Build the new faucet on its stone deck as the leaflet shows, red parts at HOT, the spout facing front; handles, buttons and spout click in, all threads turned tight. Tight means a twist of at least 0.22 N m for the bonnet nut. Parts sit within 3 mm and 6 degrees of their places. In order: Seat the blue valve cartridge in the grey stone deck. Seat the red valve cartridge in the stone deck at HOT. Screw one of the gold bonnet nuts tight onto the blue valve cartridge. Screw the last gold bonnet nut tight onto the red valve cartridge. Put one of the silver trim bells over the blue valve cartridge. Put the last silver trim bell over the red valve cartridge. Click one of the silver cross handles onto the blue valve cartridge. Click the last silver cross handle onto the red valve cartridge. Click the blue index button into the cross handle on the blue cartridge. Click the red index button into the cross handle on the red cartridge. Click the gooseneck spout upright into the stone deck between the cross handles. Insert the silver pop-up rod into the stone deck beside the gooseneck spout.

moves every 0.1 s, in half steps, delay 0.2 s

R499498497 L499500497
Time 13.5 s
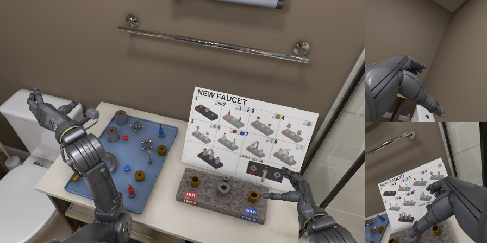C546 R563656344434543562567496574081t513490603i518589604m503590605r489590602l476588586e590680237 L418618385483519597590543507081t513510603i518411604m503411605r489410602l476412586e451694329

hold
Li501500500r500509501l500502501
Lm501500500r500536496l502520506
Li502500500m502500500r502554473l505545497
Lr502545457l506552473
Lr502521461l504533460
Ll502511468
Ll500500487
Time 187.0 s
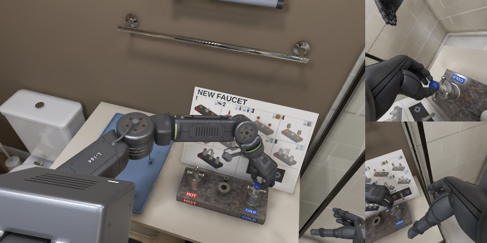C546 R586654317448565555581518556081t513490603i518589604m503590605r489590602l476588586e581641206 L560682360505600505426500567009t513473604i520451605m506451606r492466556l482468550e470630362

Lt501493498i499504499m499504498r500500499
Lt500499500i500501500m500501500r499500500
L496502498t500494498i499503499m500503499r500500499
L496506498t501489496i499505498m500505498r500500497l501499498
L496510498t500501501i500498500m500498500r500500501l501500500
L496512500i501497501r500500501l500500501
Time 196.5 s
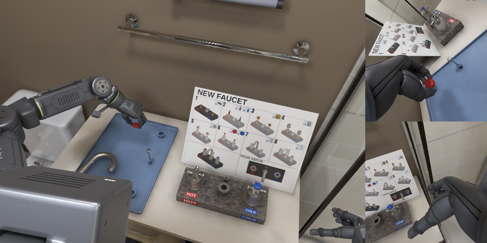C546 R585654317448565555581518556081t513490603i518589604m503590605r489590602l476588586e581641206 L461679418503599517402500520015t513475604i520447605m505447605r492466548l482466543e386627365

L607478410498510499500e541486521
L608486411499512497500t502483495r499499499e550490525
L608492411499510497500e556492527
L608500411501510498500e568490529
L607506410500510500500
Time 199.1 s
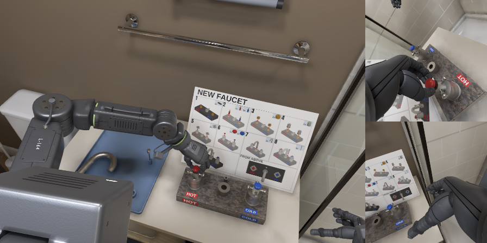C546 R586654317448565555581518556081t513490603i518589604m503590605r489590602l476588586e581641206 L513684374505599512407501537015t513475604i520447605m505447605r491464547l482465543e417626375

Lt503483494
hold
L498500499
hold
hold
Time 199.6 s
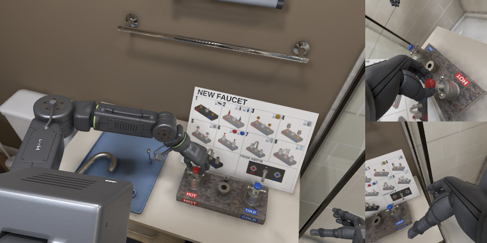C546 R586654317448565555581518556081t513490603i518589604m503590605r489590602l476588586e581641206 L512686374506599512407501537015t513475604i520447605m505447605r491464547l482465543e417627375

hold
hold
hold
L496498498t501487496i498507498m500506498
Lt500495499i499502499m500502499
L498496499t500501500i500499500m500499500
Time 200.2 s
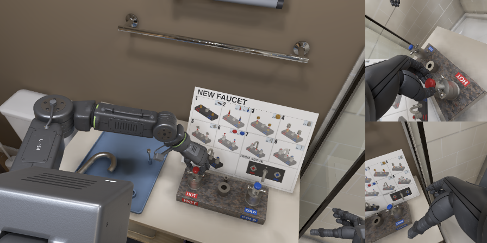C546 R586654317448565555581518556081t513490603i518589604m503590605r489590602l476588586e581641206 L512686375505599512407501537015t513475604i520447605m505448605r491464547l482465543e417627375

L498494499t500501500m500499500
L498490499497500501500t500502500i500498500m500498500
L499484497495500502500t500502500i500498500m500498500
L499480497492500503500t500504500i500495500m500494500r500501501l500500501
L499478497492500503500i500496500r501502503l500500502
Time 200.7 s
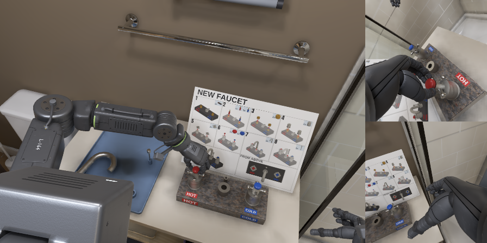C546 R586654317448565555581518556081t513490603i518589604m503590605r489590602l476588586e581641206 L512685375505599511407501537019t513477604i520445605m505446605r491464547l482465543e417627375

L499484497494500504500r500501505l500501503
Ll501502505
Lr500500502
Lr500500502l500500502
Ll500500501
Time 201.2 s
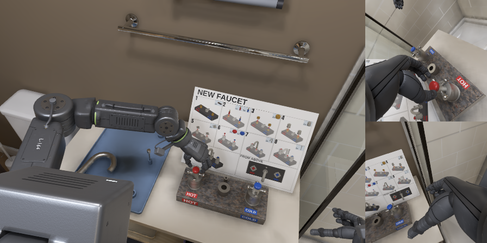C546 R586654317448565555581518556081t513490603i518589604m503590605r489590602l476588586e581641206 L513682374503600507407500537028t513481604i520440605m505440605r491466551l482466546e418626375

Lr500500502l500500501
hold
Lr500500502
L496500500l501500501
hold
L496500500
L496500500
hold
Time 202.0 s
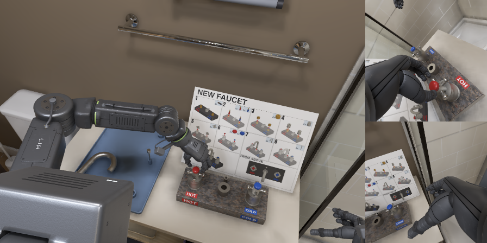C546 R586654317448565555581518556081t513490603i518589604m503590605r489590602l476588586e581641206 L512682374502600507407500537029t513481604i520440605m505440605r492466555l482467550e417626375

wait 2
Lt500495500i500504500m500505500
hold
Li500504500m500505500
Lt499496500i500504500m500505500
Lt499496500i500504500m500505500
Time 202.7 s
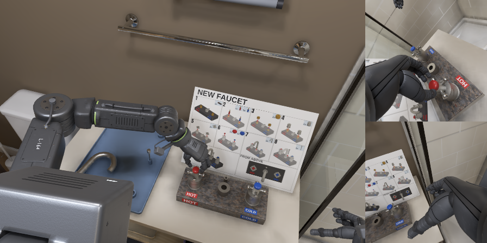C546 R586654317448565555581518556081t513490603i518589604m503590605r489590602l476588586e581641206 L512682374502600507407500537022t513478604i520443605m505443605r492466555l482467550e417626375

Li500504500m500505500
Lt500496500i500504500m500505500
Lt500496500i500504500m500504500
Lm500501500
Lt501495499m500503499
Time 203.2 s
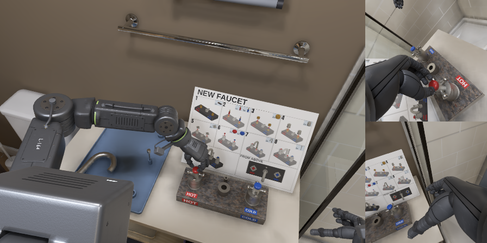C546 R586654317448565555581518556081t513490603i518589604m503590605r489590602l476588586e581641206 L512682374502600507407500537011t512473604i520448605m505450605r492466555l482467550e417626375

Lt500499500i500502500m500501500
Lt500496499i499502500m500503499
L498502499t501490497i499505499m499505498r500500498l500500498
L499506497t500500501i500501500m500499500r500501500l500501500
L499510497t500503501r500500501
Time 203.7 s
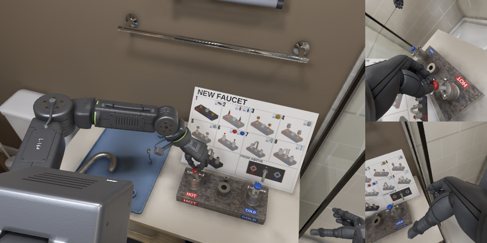C546 R586654317448565555581518556081t513490603i518589604m503590605r489590602l476588586e581641206 L512682374502600507407500537003t513468604i520452605m505454605r492466555l482467550e417626375

L499512497l500500501
L498514499
L498518499i500498501
L498524499t500502500m500498501
L497528501
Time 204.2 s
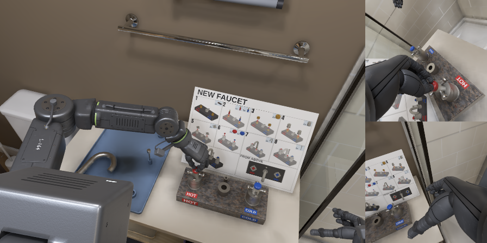C546 R586654317448565555581518556081t513490603i518589604m503590605r489590602l476588586e581641206 L512683374503600507407500537001t513467604i520455605m505454604r492466556l482467550e418627375

L497532501t500501501i501496501m500497502
L497536501
L498502504500500500500t501501501
L498502504i501496502
Li500500501m500497503
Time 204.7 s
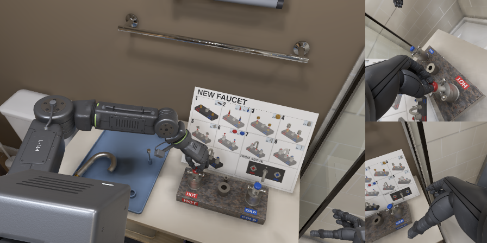C546 R585654316448565555581518556081t513490603i518589604m503590605r489590602l476588586e581641207 L513683374503600507407500536001t512468604i520454605m505454604r492466556l482467550e418627375

Li500502500m500496503
Lm500498501
hold
L491498500t499504500i500498499m501496500
L474480504497502501500t499511500i500492499m501490500
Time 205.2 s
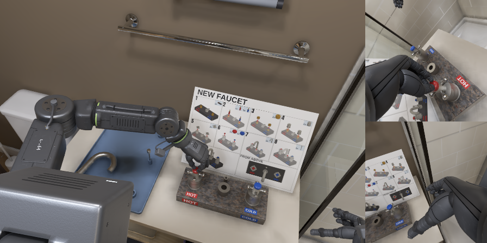C546 R586654317448565555581518556081t513490603i518589604m503590605r489590602l476588586e581641207 L513683374503600507407500536004t514468605i520452606m505452606r492466556l482467550e418627375

L451460511497502503500t499516500i500487500m501483499
L418452520494504504500t499516500i500483500m500482499
L388458528492504503500t500515500i500483500m499485499
L370470535492504503500m499492500e401492471
R496500498 L362480538491504505500m500497500e402496464
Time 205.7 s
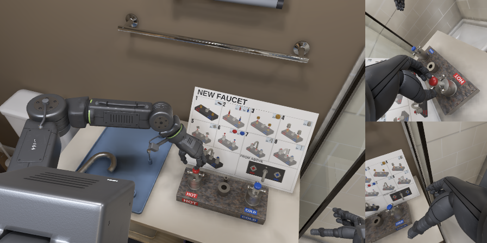C546 R586654317448565555581518556081t513490603i518589604m503590605r489590602l476588586e581641206 L507679376502600505407500537032t512483605i520441606m506436606r492466556l482467550e412626374

L359488539491504505500e408498461
L357494539489506504500e413498459
L357498539489504504500
L358504537491504505500
L360510538490504507500
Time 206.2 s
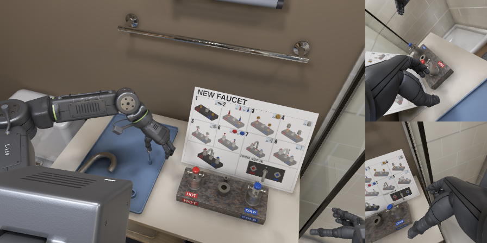C546 R585655317448565555581518556081t513490603i518589604m503590605r489590602l476588586e581641206 L479674384500600500408500540051t513492605i520429605m506429605r492466556l482467550e391625367

L360516538490506507500
L362522538490506507500
L364528537491504505500
L377534534491504505500
L390536529494504504500
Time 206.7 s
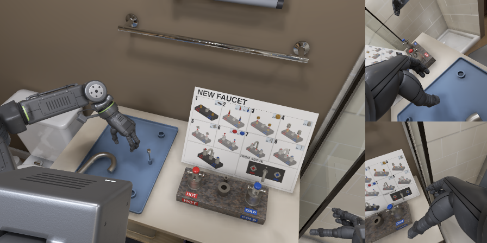C546 R585654317448565555581518556081t513490603i518589604m503590605r489590602l476588586e581641207 L451676393497600493410500543051t513492605i520429605m506429605r492466556l482467550e378626359

Re500502500 L398544526493504506500e497488497
Re500502500 L400560527493504506500e509480509
Re500502500 L402576528493504506500e521478521
L412596524493504506500e534496531
L433604518493504506500
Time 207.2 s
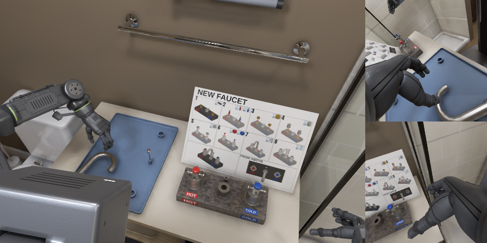C546 R585654317448565555581518556081t513490603i518589604m503590605r489590602l476588586e581641207 L428685399494599487411501545051t513492605i520429605m506429605r492466556l482467550e375625356

L458600510
L481580503
L494548499
L499520497
hold
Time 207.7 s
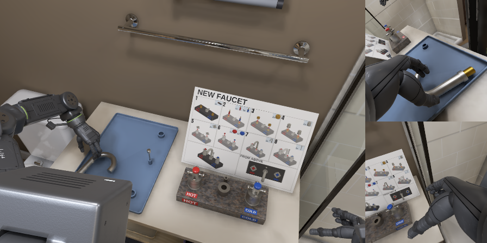C546 R585655317448566554581518556081t513490603i518589604m503590605r489590602l476588586e581641207 L415705403491598482412501547051t513492605i520429605m506429605r492466556l482467550e383627362

hold
hold
hold
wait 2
L502498496
hold
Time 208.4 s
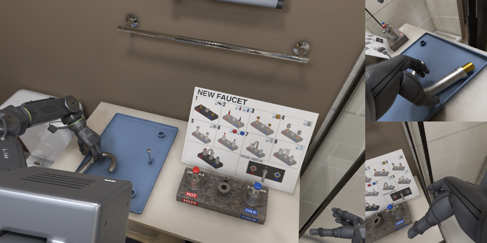C546 R585655317448566555581518556081t513490603i518589604m503590605r489590602l476588586e581641207 L415707403491598483412500547051t513492605i520429605m506429605r492466556l482467550e384628363

hold
hold
L502512496t500498500i500502500m500502500
L502526496500498500500t500495500i500505500m500505500
L502534496
L501532498t500496500i500505500m500505500
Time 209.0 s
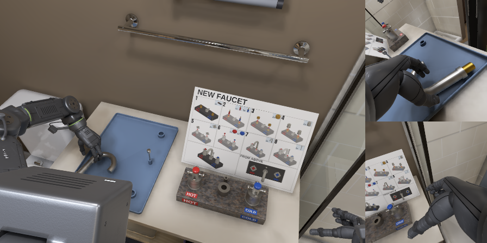C546 R585654317448566555581518556081t513490603i518589604m503590605r489590602l476588586e581641207 L415708403491598483412500547049t513491605i520430605m506429605r492466556l482467550e384628363

L499522497t500496500i500505500m500505500e507518503
L499514497t500496500m500505500e504518502
L499506497t500500499i500501500m500501500
Lt500494499i499503500m500503499r500500499
Lt500498500i500501500m500501500
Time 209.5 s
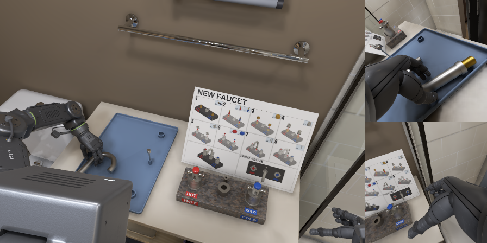C546 R585654317448566555581518556081t513490603i518589604m503590605r489590602l476588586e581641207 L415714403491598482412500547035t513485605i520437605m506437605r492466556l482467550e386632364

Lt500496500i500502500m500503500
Lt500501500i500499500m500500501
hold
Lt500496500i500505500m500505500r500500501
Lt500496500i500505500
Lt500496500i500505500m500506499
Lt500501500i500505500m500506500
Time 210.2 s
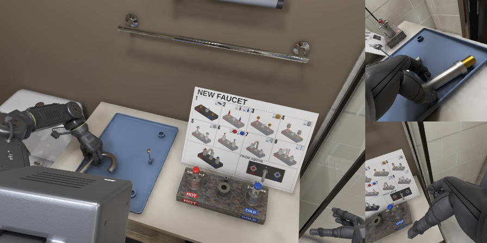C546 R585654317448566555581518556081t513490603i518589604m503590605r489590602l476588586e581641207 L415714403491598483412500547030t513482604i520439605m506440606r492466555l482467550e385632364

Li500505500m500505500
Li500505500m500505500
Li500506500m500500499
Li500506500
Lt500498500i500501500m500501500
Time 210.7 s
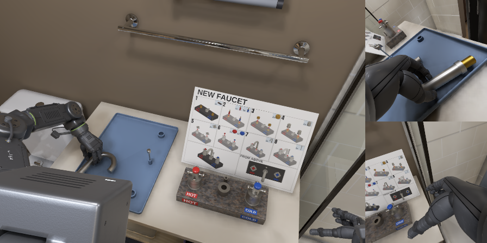C546 R585655317448566555581518556081t513490603i518589604m503590605r489590602l476588586e581641207 L415714403491598483412500547022t513482604i520447605m506448606r492466556l482467550e385632364

Lt500490498i499503498m499505499r500500499l500500499
Lt501483496i498506497m499508497r500500497l500500498
Lt502480495i498509497m499509497
L501482498502502496500m500509496l501500498
L502450496506506492500i499509497r500500498l501499498
